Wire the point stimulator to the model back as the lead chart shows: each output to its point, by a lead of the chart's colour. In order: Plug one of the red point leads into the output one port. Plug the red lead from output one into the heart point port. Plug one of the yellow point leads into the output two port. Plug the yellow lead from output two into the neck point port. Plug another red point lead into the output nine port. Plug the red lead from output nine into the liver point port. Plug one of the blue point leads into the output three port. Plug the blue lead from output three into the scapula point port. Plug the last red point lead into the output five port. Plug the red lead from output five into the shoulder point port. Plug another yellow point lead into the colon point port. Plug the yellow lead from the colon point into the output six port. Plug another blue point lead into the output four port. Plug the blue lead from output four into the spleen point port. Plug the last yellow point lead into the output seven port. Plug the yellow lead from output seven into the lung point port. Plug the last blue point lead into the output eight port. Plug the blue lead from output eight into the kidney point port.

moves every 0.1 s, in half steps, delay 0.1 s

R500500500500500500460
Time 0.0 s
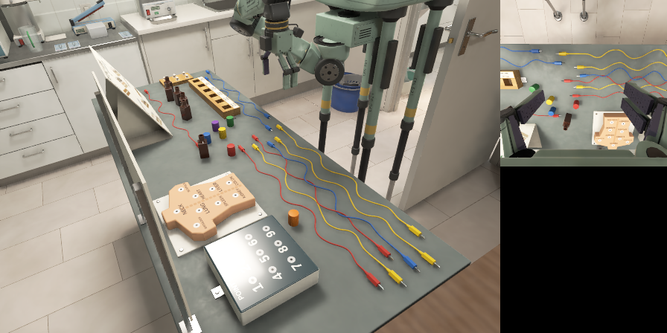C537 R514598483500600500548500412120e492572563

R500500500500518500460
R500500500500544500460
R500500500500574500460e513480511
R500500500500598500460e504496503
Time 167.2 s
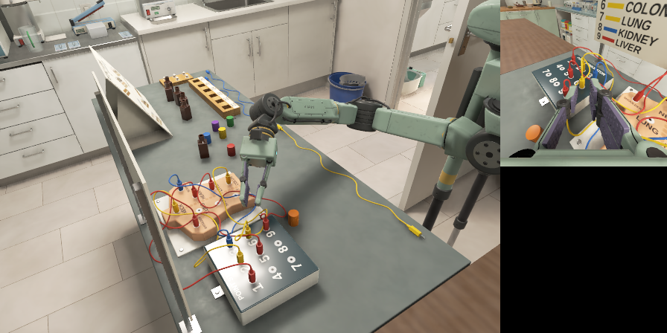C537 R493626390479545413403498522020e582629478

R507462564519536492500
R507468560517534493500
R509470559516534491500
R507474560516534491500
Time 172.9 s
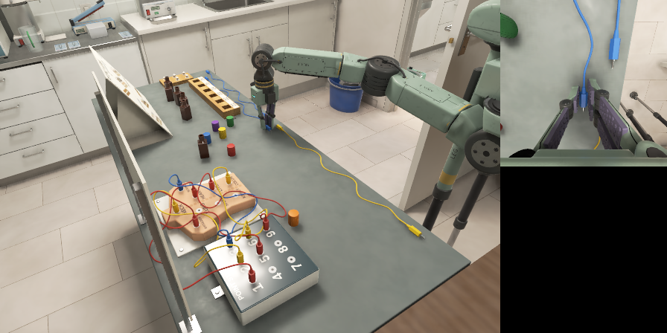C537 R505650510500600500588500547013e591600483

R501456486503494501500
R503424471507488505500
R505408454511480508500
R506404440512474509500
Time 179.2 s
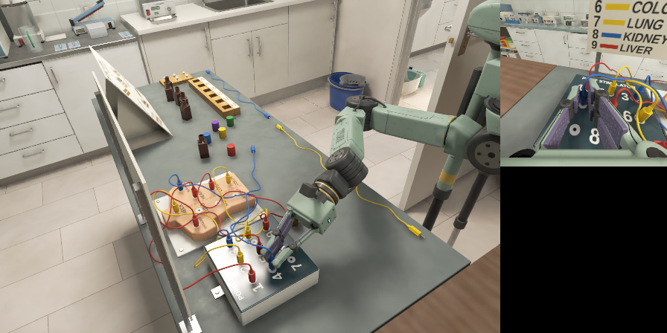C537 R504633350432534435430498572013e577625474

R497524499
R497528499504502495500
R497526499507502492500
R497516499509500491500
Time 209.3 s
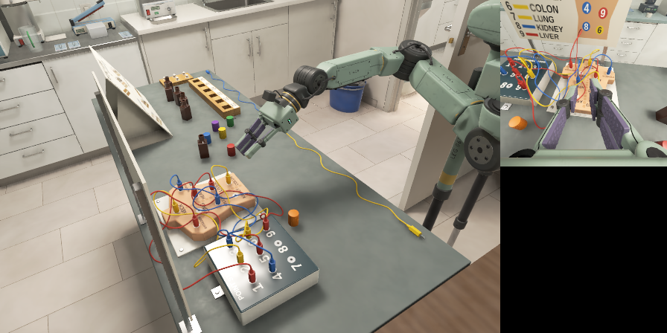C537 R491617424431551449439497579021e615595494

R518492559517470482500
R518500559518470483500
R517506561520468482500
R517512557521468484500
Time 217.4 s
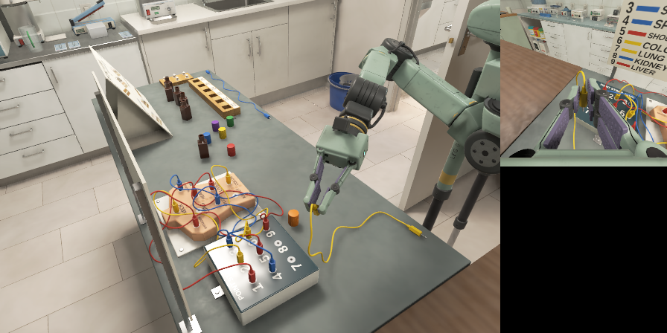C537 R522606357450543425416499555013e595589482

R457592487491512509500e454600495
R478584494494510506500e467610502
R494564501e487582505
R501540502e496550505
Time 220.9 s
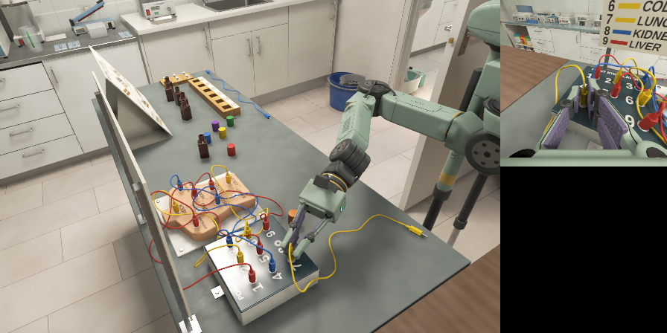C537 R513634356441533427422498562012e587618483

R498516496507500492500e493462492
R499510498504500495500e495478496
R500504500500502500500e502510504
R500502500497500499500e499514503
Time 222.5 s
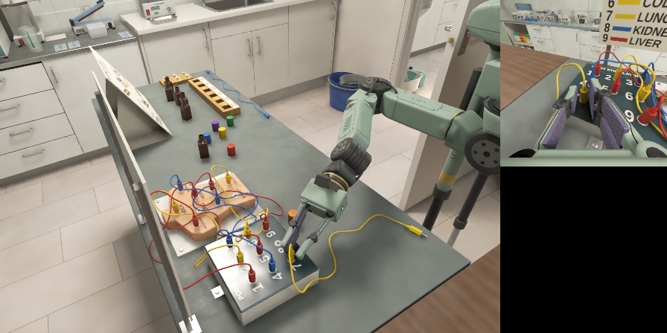C537 R515634358441535427422498562020e588616484

R554458550508512493500e563432532
R552456538512520489500
R543460525517526484500
R537460514518530479500
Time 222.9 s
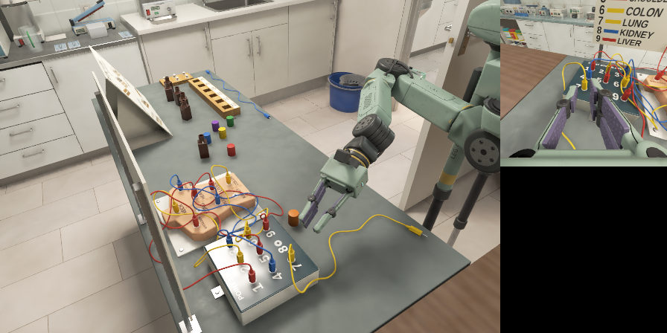C537 R526626367436542436429498570020e600604490

R534462509516532480500
R536466503515532478500e479426461
R539472504515532478500e462458459
R541478505513532477500e449480457
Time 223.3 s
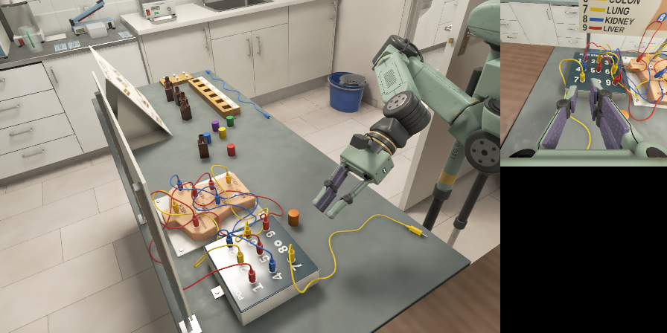C537 R533618369432558456445499584020e599587484

R542486507511534478500e443488453
R542494507510534476500e438496452
R540500506509534475500e435500447
R541506508509534475500e441498445
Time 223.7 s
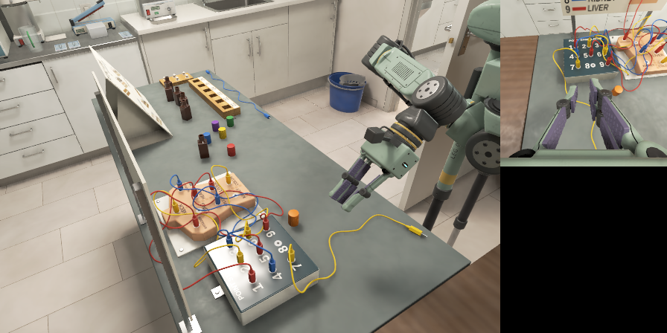C537 R542616371434572476466500594020e589584476

R541510508507534476500
R539514509506534477500
R538516507503534476500
R538516507502534474500
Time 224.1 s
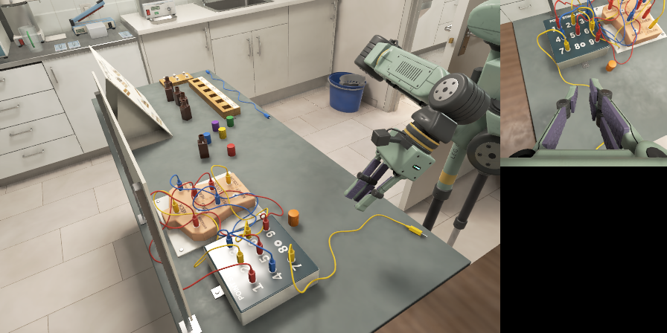C537 R550618372444583494489500599020e581581466

R537516510500532475500
R537518510499532478500
R538518511499534478500
R540518510497534477500
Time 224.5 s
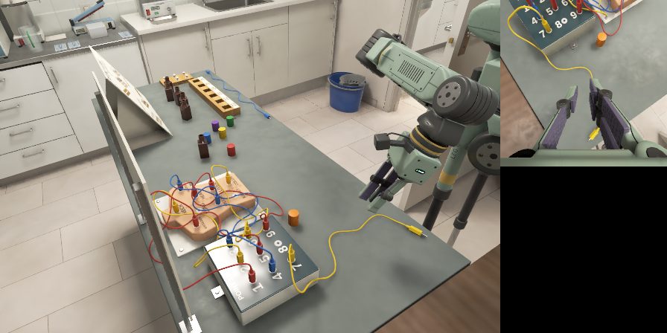C537 R558622374459591505512500599020e580576461

R540518510495534478500
R541518512493534479500
R542518511493534479500
R543520513491534480500
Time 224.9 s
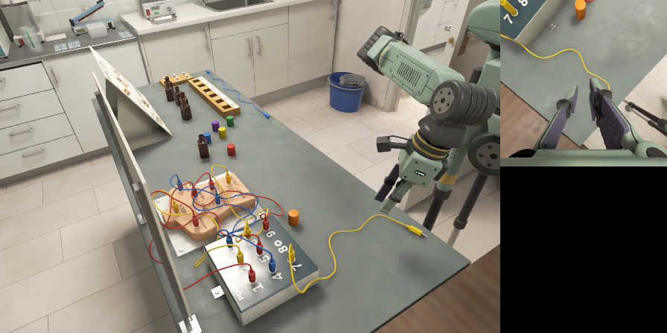C537 R566626377475596510537500593020e580574460

R545520512490534481500e494532519
R549522515488534482500e486552525
R551522515488534482500e497546529
R554520516488534482500
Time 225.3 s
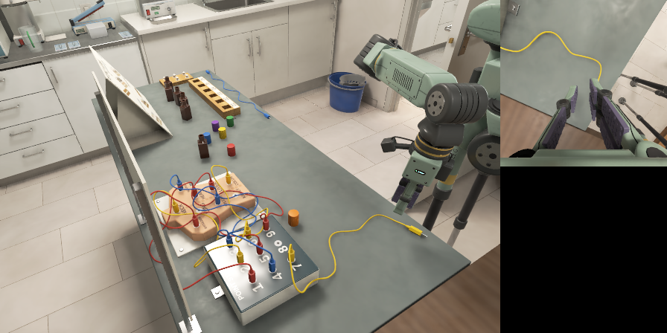C537 R576630379490599506558501581020e580579464

R552516517487532484500
R533512512493520490500
R514508504
R504506498
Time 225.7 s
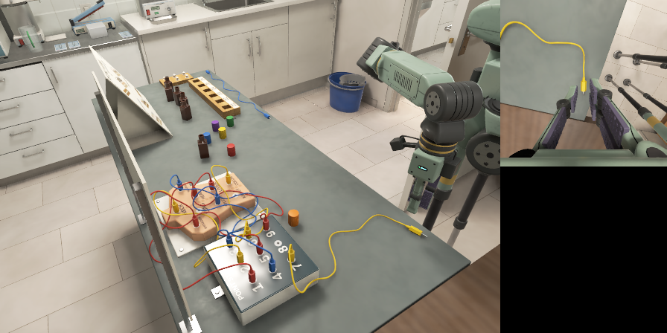C537 R585633382499600500572500569020e584584472

R501504497
hold
R500502500
hold
hold
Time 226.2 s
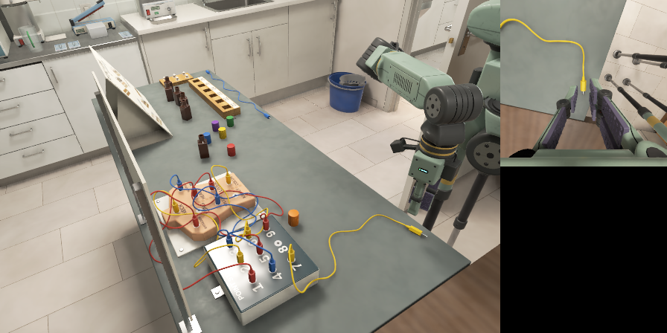C537 R585634382500600500572500569020e584584471

R499524498
R499550498
R502564499
R502560499498502501500e490526503
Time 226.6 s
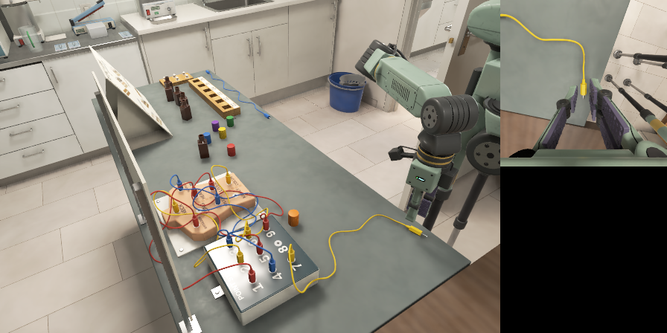C537 R585641382500600500572500569020e583585471

R502548499
R500534500
R500518500
R500508500
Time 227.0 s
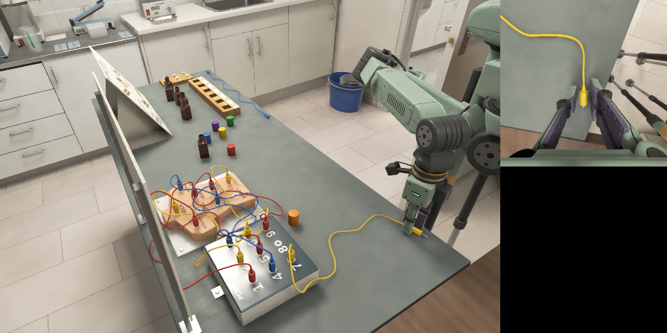C537 R585650381500600500573500569020e581589472

hold
hold
R500502500500500500491
hold
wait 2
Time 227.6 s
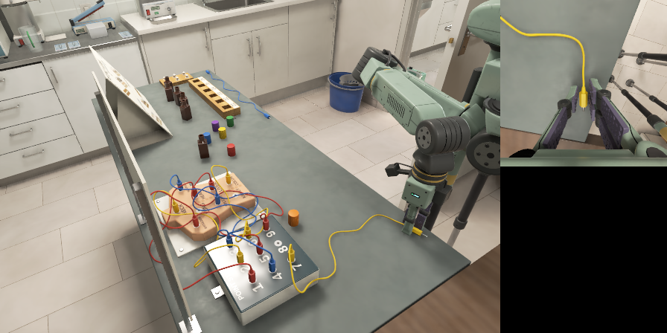C537 R585650381500600500573500569015e581590472

R495484498
R486456496503498501500
R474428494505496504500
R459412488508494507500
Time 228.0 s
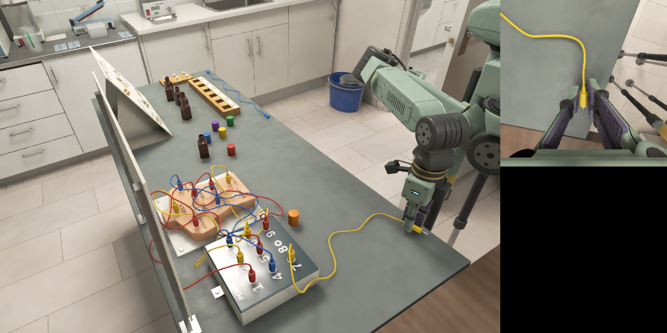C537 R584646381499600500572500569013e582588471

R448404483509492509500
R439406480510486510500e485456456
R434408479511482512500e482464453
R429412477511478512500e484464449
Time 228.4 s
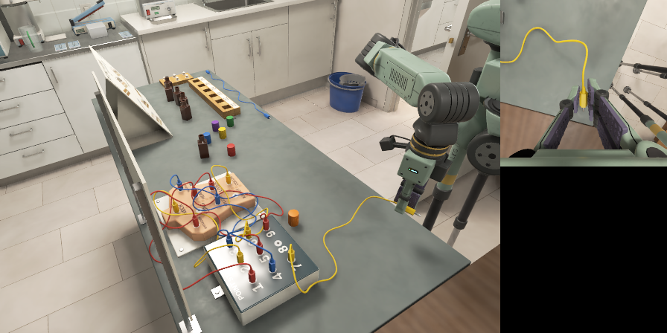C537 R574627378493600506568500574013e580578464

R422416474510476515500e486466449
R417420472510472515500
R414426471509470516500
R411428470509470518500
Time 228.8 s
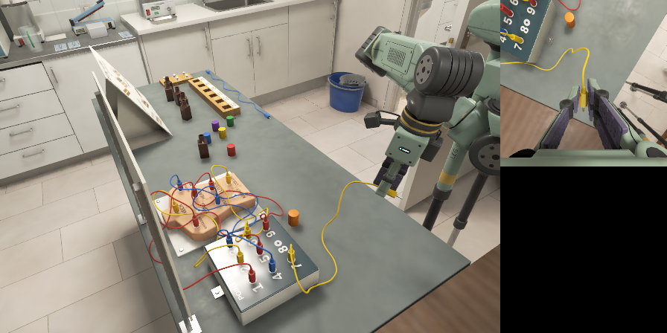C537 R559610373483598511554500584013e577572454

R410428469509470520500
R410428469509468520500
R411430470507470521500
R414430471507472521500
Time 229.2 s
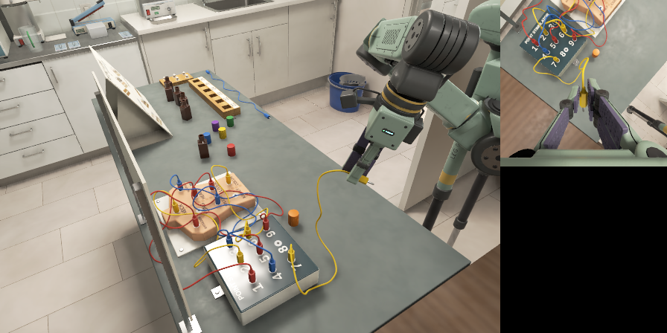C537 R540595367470595512535500594013e575567444

R415430473505476522500e492490459
R415430473505478522500e486498457
R414432476502482521500e483502457
R412434477503486523500e485502456
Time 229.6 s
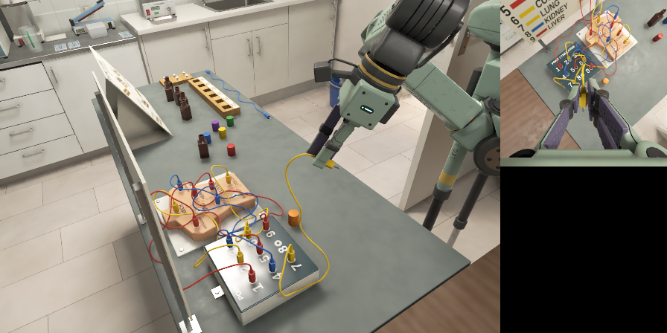C537 R523580362456589509518499598013e573565434

R408446486503490523500e488502461
R402462499503494523500e490506473
R403488518502500524500e478528494
R408518536502506524500e475540516
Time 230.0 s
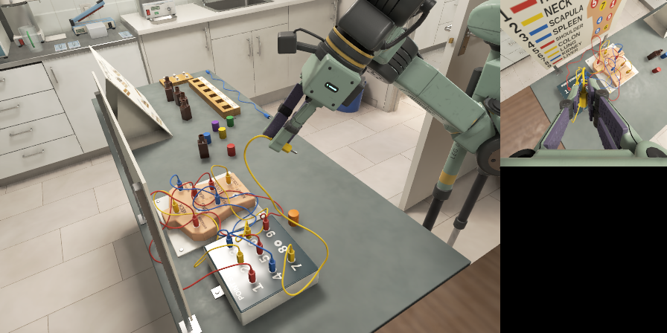C537 R505569359443582507510499599013e570565426

R418544546503510523500e481542535
R429558554505514522500
R438562558504518520500
R440566562504520520500
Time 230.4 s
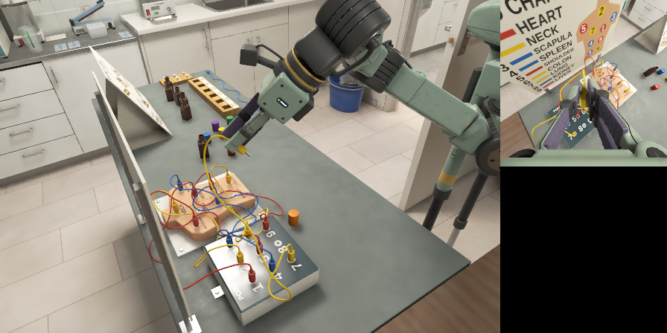C537 R488576367432572513517498599013e566573431

R443566558503520519500
R441568559505522518500
R442566556507522517500
R440568557507520517500
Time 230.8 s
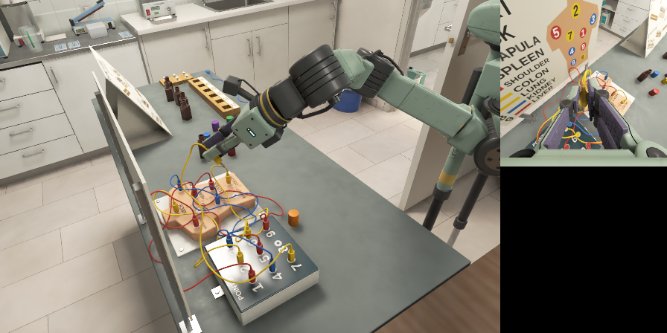C537 R476589380426562525532499595013e565579438

R442572556506518515500
R444576553508514514500
R451582544508510514500
R461590537508506514500
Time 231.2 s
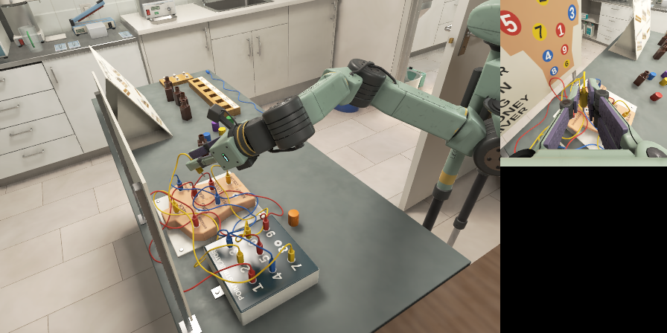C537 R464604391424553538544498590013e562587440

R472594529507502512500e494538519
R480598518506498511500e496538518
R490584507504498507500
R499566503
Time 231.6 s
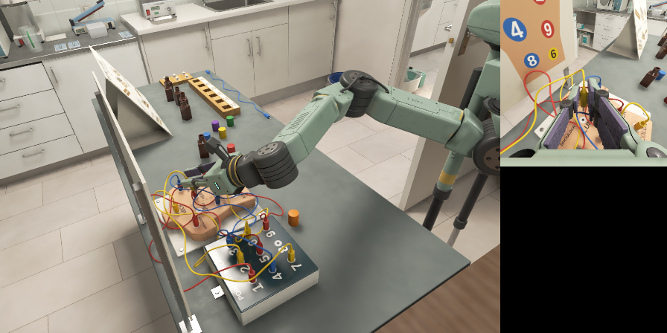C537 R457623397421544542546498589013e560595444

R504538498
R503518501
R498510501
R498506501
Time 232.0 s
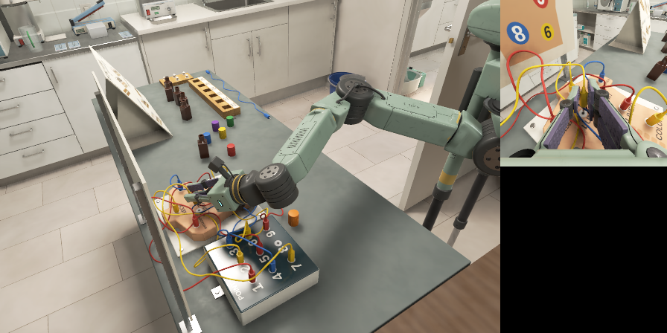C537 R457632397420542542546498589013e560600444

R498504501
hold
hold
hold
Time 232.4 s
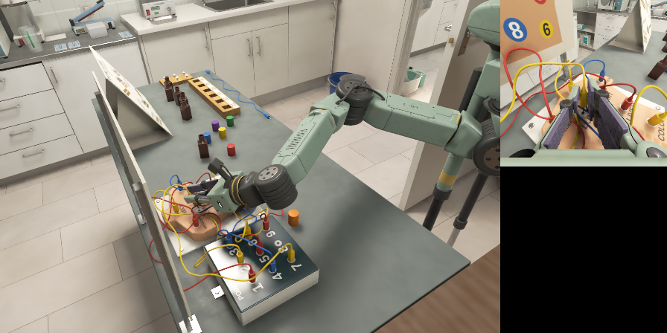C537 R457633398420543542546498589013e560600444

R499504498
R499510498
R497516499
R498514501
R502508499
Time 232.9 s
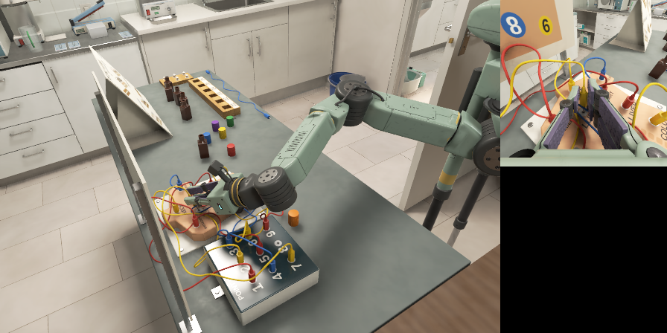C537 R457635398420543542546498589013e559601444

R507504496
R512502493
R514502492
R514504492
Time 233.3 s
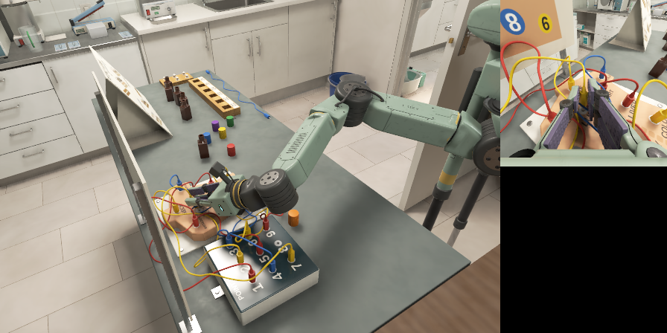C537 R458636397420542542546498589013e559601444

R512504493
R509506495
R504506498
hold
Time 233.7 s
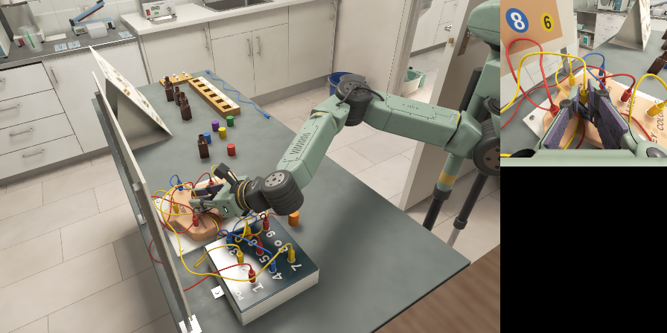C537 R460636396420542542546498589013e560601445

hold
R501508497502500504493
R503512496502498508500
R502518499
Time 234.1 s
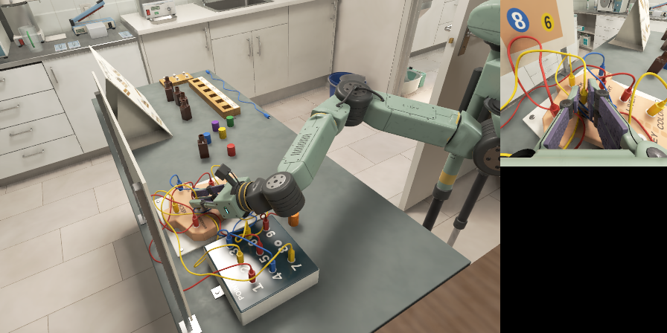C537 R460636396419540543546498589013e559601445

R500524500500500500500
R499524498
R499528498500500496500
R497526499495500491500
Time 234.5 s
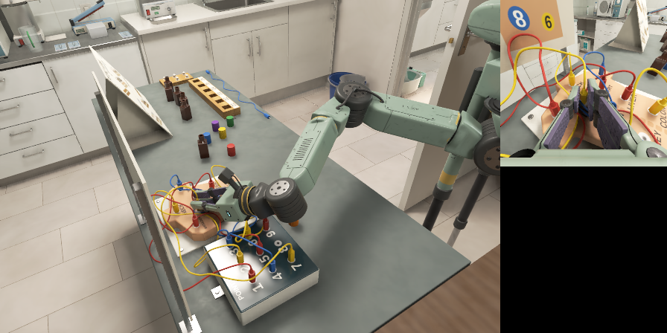C537 R460637396418537543546498589012e559603445

R497524499494500489500
R499512498497500495500
R501504497501498502500
hold
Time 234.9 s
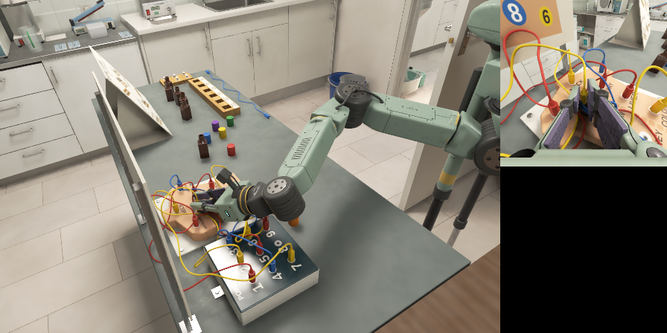C537 R460638396419540543546498589012e559603445

R501502497501500502500
hold
hold
R499502498497498499510
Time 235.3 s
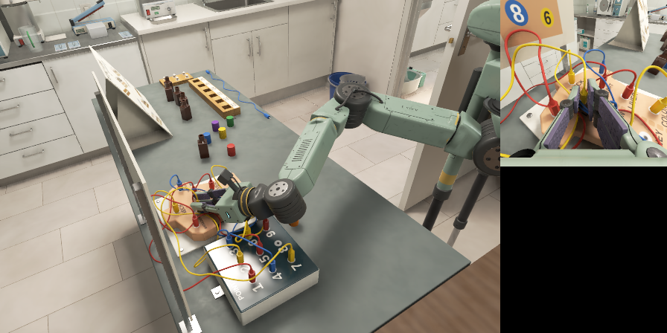C537 R460638396418538543546498589012e559603445

R500502500498498501508
R499502498500500500500
hold
R503500501
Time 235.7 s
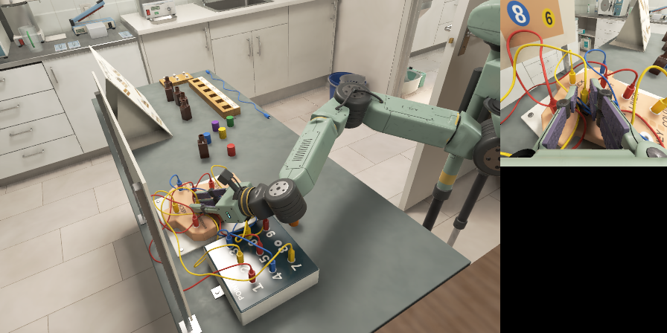C537 R460638396418538543545498589020e559603445

R518484495
R535462488497500499500
R554438498495498496500
R562428519494498489500
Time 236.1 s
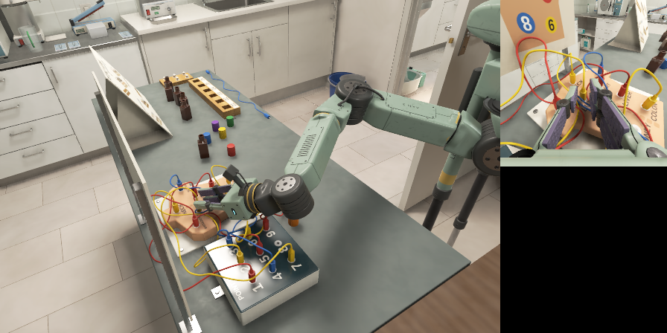C537 R465633394418539542545498589020e560601446

R557432551490496478500
R546444573486492469500
R534456584483492464500
R531460583483492464500
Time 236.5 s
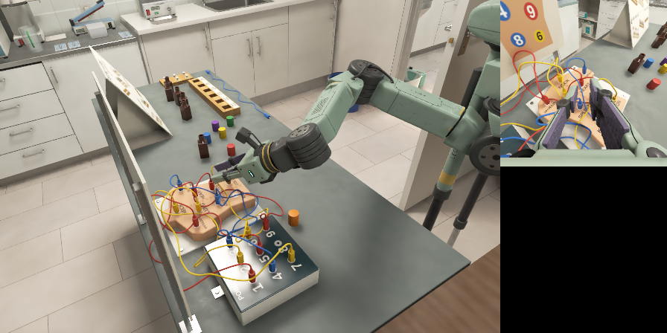C537 R476621405424555534541499591021e569593458

R527466579485492463500
R527466579485492463500
R526466577485492463500
R528466581485492463500
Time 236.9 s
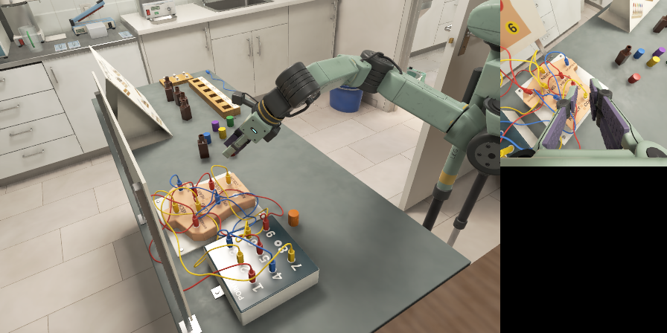C537 R482613421440576523535500594021e578591469

R528466581486492462500
R528464582487492464500
R526470570491494471500
R522476558495496478500
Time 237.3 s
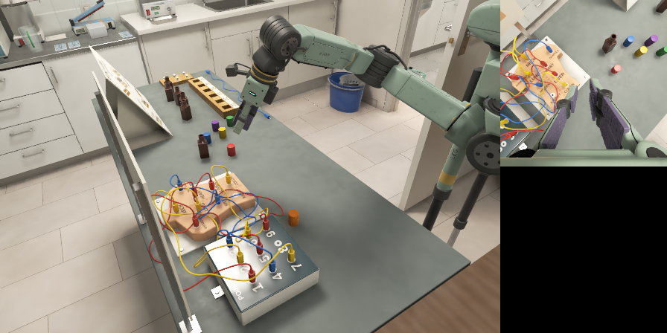C537 R488606438460591511529501596021e583588472

R513486532498498488500
hold
R500500500500500500500
hold
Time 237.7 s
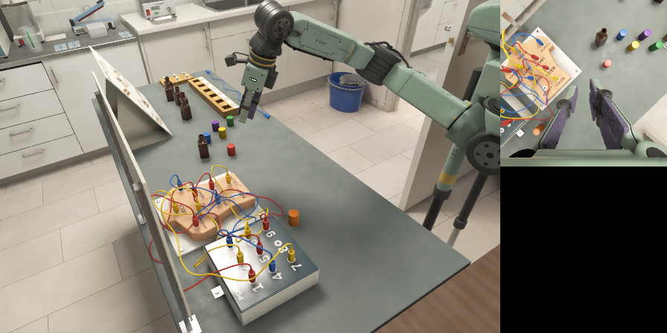C537 R490604443467594509528501596021e583586472

hold
B500495500
B500486500
R499502503 B499476500
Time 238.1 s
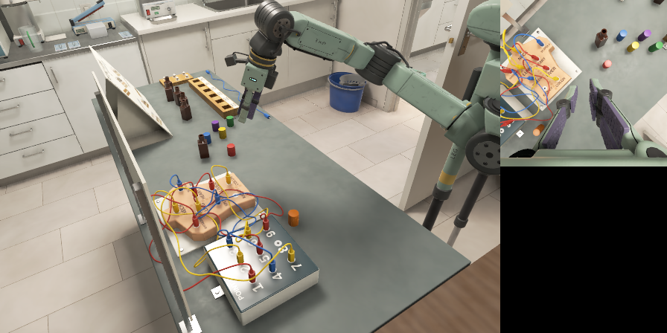C537 R490603444467594509528501596021e583587473

B499469500
B499465500
B499465500
B499470500
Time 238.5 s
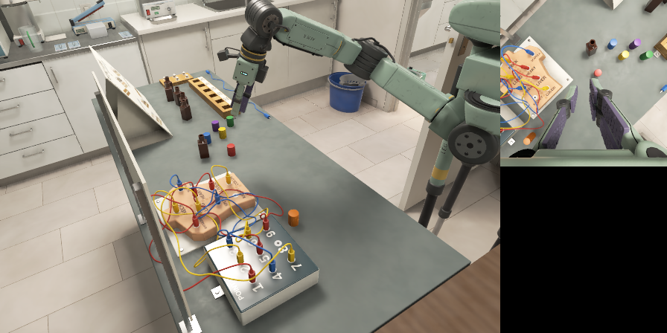C537 R484604456467594509528501596021e578587483

B499477500
B499487500
hold
hold
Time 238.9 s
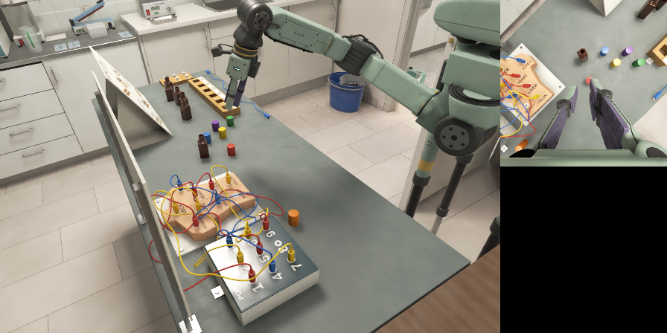C537 R480604464467594508528501596021e573587492

hold
hold
hold
hold
hold
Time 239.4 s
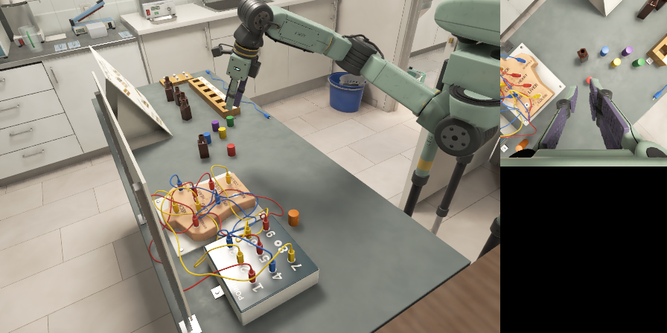C537 R480604463467594509528501596021e573587492

R511512528498508496500
R520524558499516494500
R527536583497522490500
R530538589496526488500
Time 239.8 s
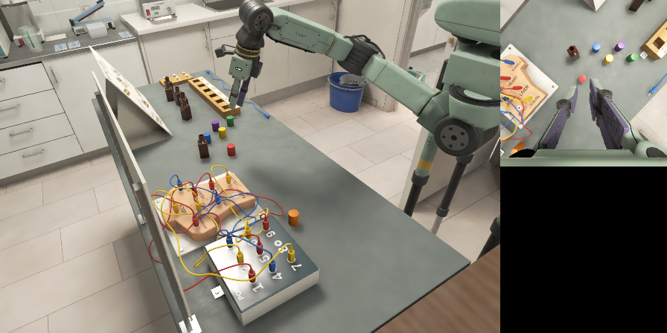C537 R483607471470595510535501594021e576588495

R533542596493530488500
R534540593493532488500
R533540591492534486500e531496520
R531538592492534486500
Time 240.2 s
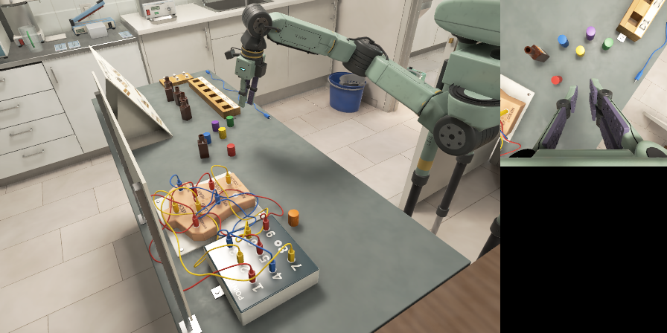C537 R490615490481598511554501584021e581591501

R531536592492532489500
R531540592492532489500
R533540591492532489500
R532538589491532491500
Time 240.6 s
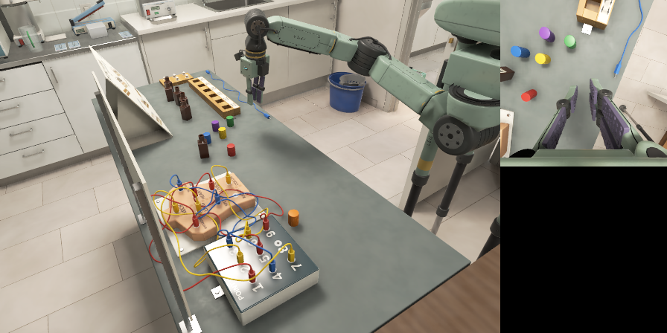C537 R496624509492599508572501569021e586592504

R532538589491530491500
R530538586492526493500
R526526574493520495500
R522518563495516496500
